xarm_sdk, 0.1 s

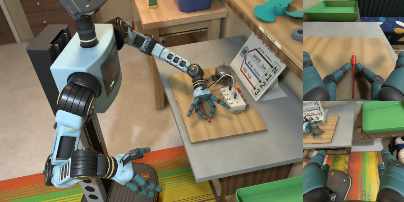R 316 -366 217, 64 42 -64, 40 -90 -19, 112, tips 19 -66 131, 19 66 131, -19 66 131, -19 -66 131. L 496 79 41, 31 -83 -46, -94 -35 -1, 112, tips 19 92 115, 19 -92 115, -19 -12 131, -19 12 130. Base. Camera 470 -852 947, -18 73 -66, 98 17 -8
right.set_servo_cartesian([316.2, -365.7, 216.7, -163.5, -48.2, 11.6])
right.set_gripper_position(850)
right.move_thumb(18.6, -65.9, 131.2)
right.move_index(18.6, 65.7, 131.2)
right.move_middle(-18.6, 65.7, 131.2)
right.move_ring(-18.6, -65.7, 131.2)
left.set_servo_cartesian([496.4, 78.7, 41.4, -179.0, -62.4, -70.5])
left.set_gripper_position(850)
left.move_thumb(18.6, 92.2, 114.8)
left.move_index(18.6, -92.1, 115.3)
left.move_middle(-18.6, -12.1, 131.0)
left.move_ring(-18.6, 11.8, 130.3)
base.move(0.0, 0.0, 0.0)

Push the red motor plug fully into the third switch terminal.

right.set_servo_cartesian([316.1, -365.5, 216.8, -163.6, -48.3, 11.7])
left.set_servo_cartesian([496.2, 78.6, 41.0, -179.2, -62.4, -70.3])
left.move_index(18.6, -92.2, 115.1)
left.move_middle(-18.6, -9.6, 130.7)
left.move_ring(-18.6, 11.9, 130.7)
base.move(-0.1, 0.1, 0.0)
